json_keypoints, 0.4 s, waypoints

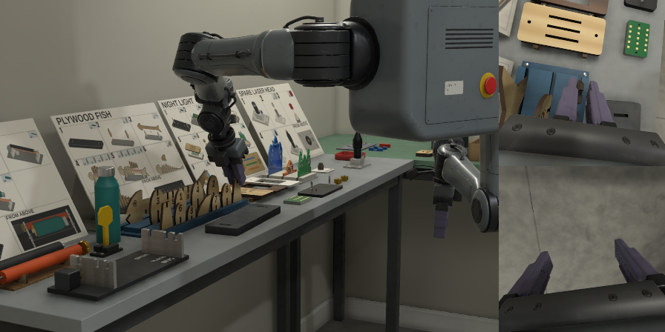R 324 -431 812, 9 -1 -100, 60 -80 6, 94. L 669 -26 938, 23 -49 -84, -90 -43 0, 18. Base. Camera -1063 1220 1321, 79 -59 -16, -60 -80 -1
{"right": {"points": [313.1, -429.3, 931.7, 289.5, -385.2, 808.6, 357.8, -476.2, 815.7]}, "left": {"points": [642.0, 32.8, 1039.6, 652.3, -33.8, 938.6, 686.3, -17.5, 938.4]}, "base": [0.0, 0.0, 0.000]}

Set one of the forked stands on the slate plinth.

{"right": {"points": [313.2, -429.0, 931.8, 289.6, -384.9, 808.7, 357.9, -475.9, 815.8]}, "left": {"points": [642.3, 33.2, 1031.9, 661.2, -29.2, 930.6, 679.2, -20.5, 930.6]}, "base": [0.1, 0.2, -0.001]}
